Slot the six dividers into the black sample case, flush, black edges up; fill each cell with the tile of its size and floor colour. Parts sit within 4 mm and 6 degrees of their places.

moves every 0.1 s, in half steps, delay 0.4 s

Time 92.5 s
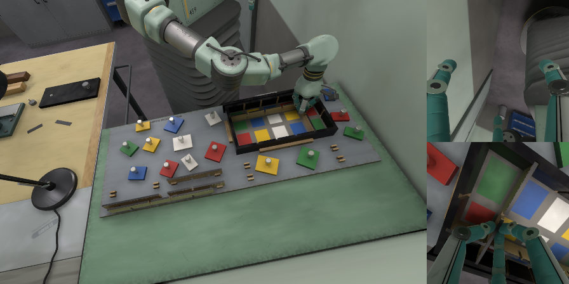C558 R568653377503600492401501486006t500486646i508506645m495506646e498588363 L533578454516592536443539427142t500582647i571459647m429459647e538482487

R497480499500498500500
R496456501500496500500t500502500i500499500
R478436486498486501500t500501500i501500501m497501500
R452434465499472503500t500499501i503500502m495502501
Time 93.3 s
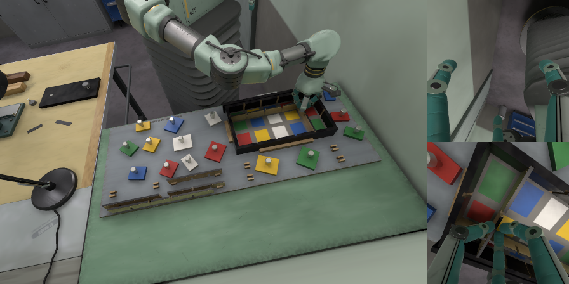C558 R566647376503600492402501481009t500486646i510507644m491507645e496582359 L534578454516592536443539427142t500582647i571459647m429459647e538482488

R393496423501454504500e397494432
R395498422501454504500
R395496422499454503500
R394496420501454504500
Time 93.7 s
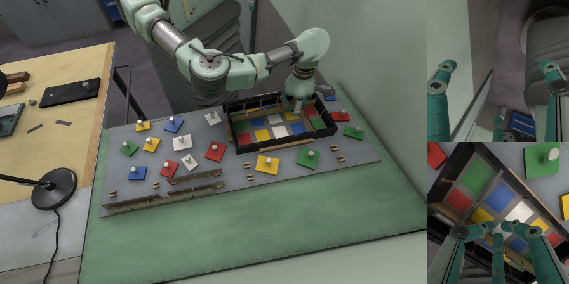C558 R551641364504600492409500458015t500484646i513508646m487508646e480578344 L533578454516592536443539427142t500582647i571459647m429459647e538482488

R395496422501454504500
R395498422502454503500
R395498422502454503500
R395498422501454502500
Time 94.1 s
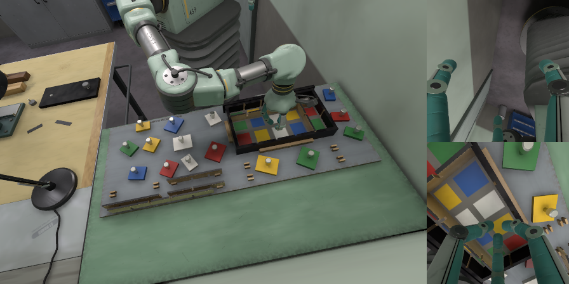C558 R533641351504600493424499435017t500484646i514508647m486508646e461576334 L533578454516592537443539427142t500582647i571459647m429459647e538482488

R395496422499454503500
R396496423501454504500
R396496423501454504500
R396496423502454503500
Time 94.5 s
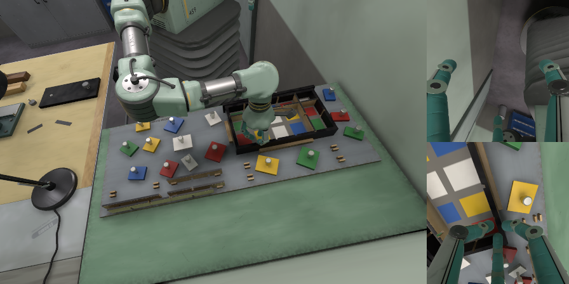C558 R516641338504600495444498417017t500484646i514508647m486508646e442573329 L533578454516592537443539427142t500582647i571459647m429459647e538482488

R395496422502454503500
R395496422502452503500
R398500422501452504500
R401506427501452504500
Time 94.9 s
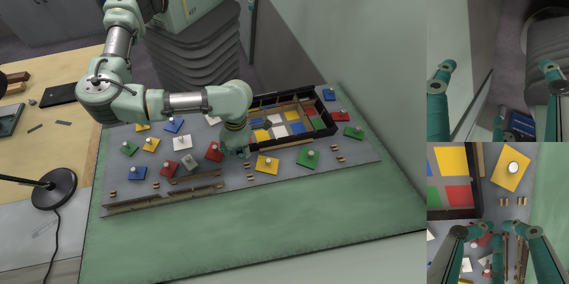C558 R498641324503600497468498405017t500484646i514508647m486508646e425570328 L533578454516592537443539427142t500582647i571459647m429459647e538482488

R416514439501456504500
R438524455502462503500
R463524474501472502500
hold
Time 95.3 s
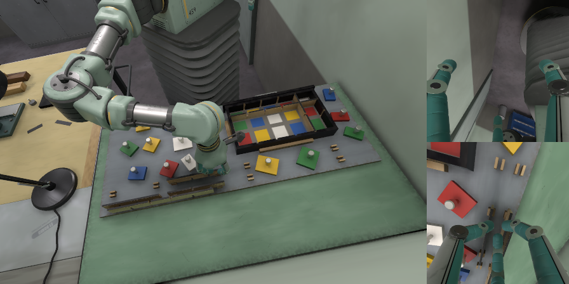C558 R481641311502600499495499400017t500484646i514508647m486508646e411568330 L533578454516592537443539427142t500582647i571459647m429459647e538482488

R494504499498494501500
hold
R499498503
hold
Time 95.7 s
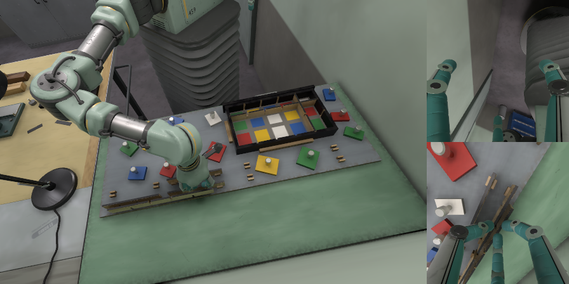C558 R471645303501600500516500401017t500484646i514508647m486508646e407568331 L533578454516592537443539427142t500582647i571459647m429459647e538482488

hold
hold
R502496503
R503496505
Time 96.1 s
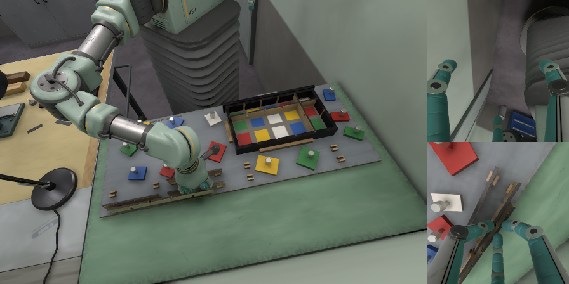C558 R470646303500600500517500401017t500484646i514508647m486508646e408568331 L533578454516592537443539427142t500582647i571459647m429459647e538482488

hold
R501496504
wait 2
R497504507494500499500
R497512509487500499500
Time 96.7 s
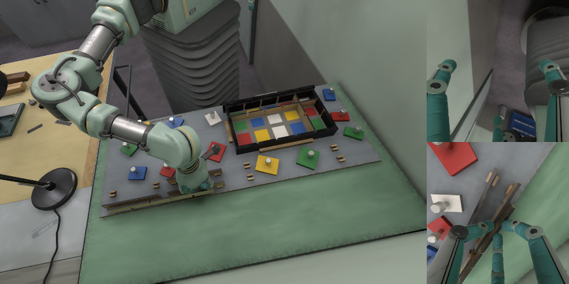C558 R471646303500600500517500401017t500484646i514508647m486508646e408568331 L533578454516592537443539427142t500582647i571459647m429459647e538482488

R496518512482500498500
R498520511481500496500
R498518508485500496500
R499516506
R499512506
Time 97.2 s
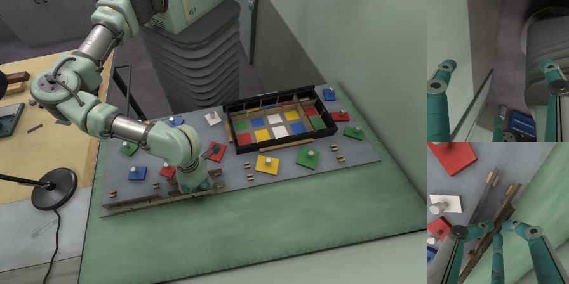C558 R470648304500600496517496402017t500484646i514508647m486508646e406569331 L533578454516592537443539427142t500582647i571459647m429459647e538482488

R500508507
R501506504
R499506503
R499508503
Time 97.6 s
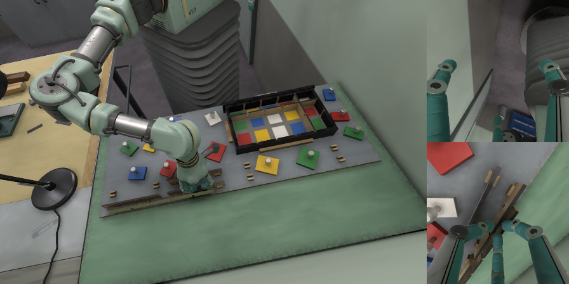C558 R470651305502599488517488402017t500484646i514508647m486508646e405571332 L533578454516592537443539427142t500582647i571459647m429459647e538482488

R499508503t500503500i497498500m503498500
R499506503t500504500i496497500m504498500
R499504503t500504500i496497500m499500500
R499502503t500504500i495497499
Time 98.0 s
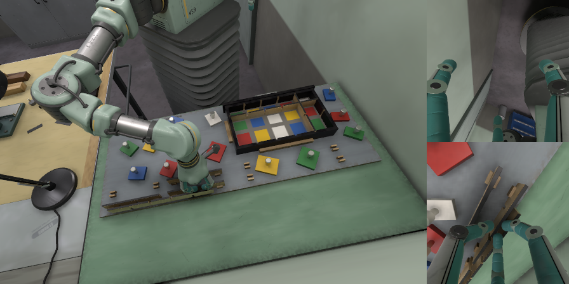C558 R470653305502599488517488402017t500484646i514508647m486508646e405571332 L533578454516592537443539427142t500582647i571459647m429459647e538482488

Rt500504500i495496499
Rt500499500i495496499
Ri495495499
Ri495495499
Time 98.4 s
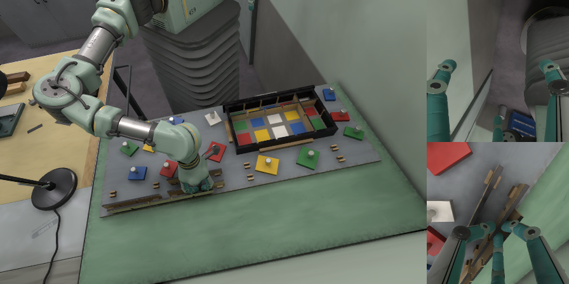C558 R470654305502599488517488402011t500487646i511507647m487508646e405572332 L533578454516592537443539427142t500582647i571459647m429459647e538482488

R499496503t500511495i488491491m512493494
R499482506t500521489i477484481m523487485
R499466506501500502500t500528483i470480470m530483476
R499440503506500501500t500526483i474480474m524484480
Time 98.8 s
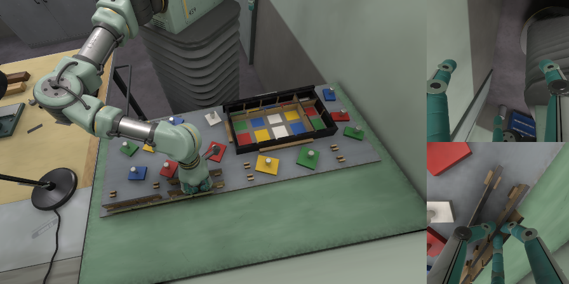C558 R470655305502599488517487402011t500487647i508507648m485508646e405572332 L533578454516592537443539427142t500582647i571459647m429459647e538482488

R501424502513500501500m525484479
R500420500518500502500
R500428500519500504500i475479475
R501450502
